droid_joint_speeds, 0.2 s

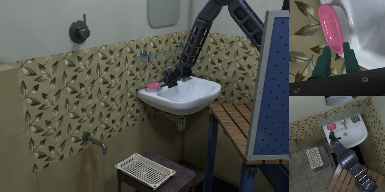R joints -71 36 -9 124 32 -36 83, 542 535 884, 66 50 -56, -44 -34 -83, 24. Camera -1311 746 1501, 93 -5 -35, -5 -100 1

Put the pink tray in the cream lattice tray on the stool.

[0.06, 0.16, 0.04, 0.07, -0.18, -0.52, 0.19, 0.78]
